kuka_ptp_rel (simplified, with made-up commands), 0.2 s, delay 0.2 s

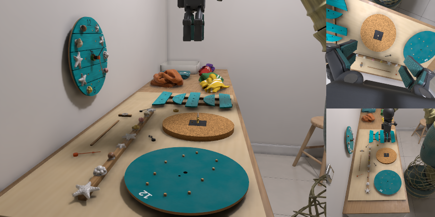R joints 151 10 49 99 -30 -70 54, 632 80 295, 0 0 -100, 0 100 0, 112. Torso joints 471. Base. Camera 572 880 317, 18 -94 -28, -98 -19 -1

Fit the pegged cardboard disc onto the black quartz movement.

PTP_REL {A1 0.11, A2 0.04, A3 0.03, A4 0.10, A5 0.01, A6 0.02, A7 0.05}
SET_base({forward -0.1, left 0.0, turn_left 5.33})
